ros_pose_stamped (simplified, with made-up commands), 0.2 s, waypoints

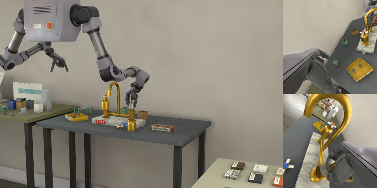R 432 -284 145, 0 0 -100, 40 92 0, 31, tips 3 22 123, 22 67 125, 5 70 125, -11 40 59, -27 37 54. L 414 304 358, 0 0 -100, -85 53 0, 71, tips 15 12 123, 26 -105 125, 5 -44 74, -11 -40 66, -27 -38 59. Base. Camera -1670 -1419 561, 88 44 -14, 45 -89 0
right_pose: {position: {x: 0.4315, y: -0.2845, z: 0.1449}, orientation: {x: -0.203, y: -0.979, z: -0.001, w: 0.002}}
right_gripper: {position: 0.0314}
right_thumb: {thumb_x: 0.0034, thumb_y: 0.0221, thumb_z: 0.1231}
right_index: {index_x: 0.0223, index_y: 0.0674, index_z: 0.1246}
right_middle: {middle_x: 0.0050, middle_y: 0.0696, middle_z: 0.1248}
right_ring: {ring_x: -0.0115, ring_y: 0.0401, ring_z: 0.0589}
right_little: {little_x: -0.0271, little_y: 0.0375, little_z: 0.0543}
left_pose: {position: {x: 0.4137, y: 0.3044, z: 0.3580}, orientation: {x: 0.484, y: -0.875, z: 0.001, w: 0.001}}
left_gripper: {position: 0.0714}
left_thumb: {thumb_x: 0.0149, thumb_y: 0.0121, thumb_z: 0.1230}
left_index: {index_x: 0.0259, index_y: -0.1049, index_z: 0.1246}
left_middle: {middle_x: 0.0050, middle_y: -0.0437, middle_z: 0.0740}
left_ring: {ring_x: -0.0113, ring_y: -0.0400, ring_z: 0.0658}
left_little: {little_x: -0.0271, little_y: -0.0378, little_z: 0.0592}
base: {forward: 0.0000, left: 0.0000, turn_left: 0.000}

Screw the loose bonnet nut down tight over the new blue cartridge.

right_pose: {position: {x: 0.4335, y: -0.2858, z: 0.1449}, orientation: {x: -0.237, y: -0.972, z: -0.002, w: -0.002}}
right_gripper: {position: 0.0164}
right_thumb: {thumb_x: 0.0234, thumb_y: 0.0661, thumb_z: 0.1041}
right_index: {index_x: 0.0206, index_y: 0.0466, index_z: 0.1172}
right_middle: {middle_x: 0.0050, middle_y: 0.0468, middle_z: 0.1148}
right_ring: {ring_x: -0.0114, ring_y: 0.0410, ring_z: 0.0570}
right_little: {little_x: -0.0271, little_y: 0.0385, little_z: 0.0527}
left_pose: {position: {x: 0.4142, y: 0.3042, z: 0.3582}, orientation: {x: 0.484, y: -0.875, z: 0.001, w: 0.000}}
left_thumb: {thumb_x: 0.0150, thumb_y: 0.0127, thumb_z: 0.1234}
left_index: {index_x: 0.0261, index_y: -0.1049, index_z: 0.1249}
left_middle: {middle_x: 0.0050, middle_y: -0.0433, middle_z: 0.0739}
left_ring: {ring_x: -0.0114, ring_y: -0.0400, ring_z: 0.0659}
left_little: {little_x: -0.0274, little_y: -0.0377, little_z: 0.0593}
base: {forward: 0.0000, left: 0.0001, turn_left: 0.000}
